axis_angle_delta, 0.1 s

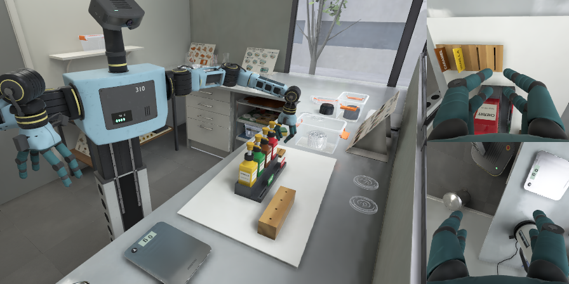R 278 -298 304, 0 0 -100, 83 56 0, 112, tips 19 -66 131, 19 66 131, -19 66 131, -19 -66 131. L 312 662 113, -7 -2 -100, 95 30 -7, 17, tips 19 16 131, 19 -16 131, -19 -16 131, -19 17 132. Base. Camera 956 -351 667, -67 59 -45, 66 76 0

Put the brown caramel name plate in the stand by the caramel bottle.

right position: 0.1 -0.1 -0.1; rotation: 0.91 -0.37 0.15 0.1; index: 0.0 0.0 0.0; middle: 0.0 0.0 0.0; ring: 0.0 0.0 0.0
left position: -7.5 -1.5 0.0; rotation: 0.12 -0.99 0.04 1.7; gripper: 1.7; thumb: 0.0 0.0 0.0; index: 0.0 0.0 0.0; middle: 0.0 0.0 0.0; ring: 0.0 0.0 0.0
base: 0.0 0.0 0.0
